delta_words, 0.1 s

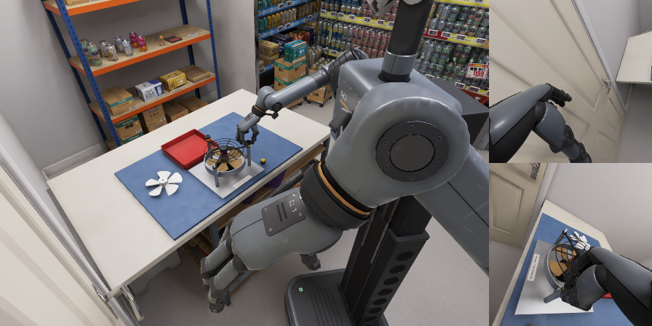R -24 784 1058, 2 100 -1, -95 1 -31, 15, tips 18 29 123, 25 58 124, 6 63 124, -13 40 60. L 7 330 189, 0 100 0, 99 0 12, 96, tips 17 13 122, 29 -106 123, 6 -107 125, -18 -107 121. Base. Camera 946, -3 65 76, 100 5 0

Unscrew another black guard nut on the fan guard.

R away 1 ccw 20 close 15t501516495i499492497m500492497r500501497 L left 1 down 1 near 1 tipaway 0 B500500500
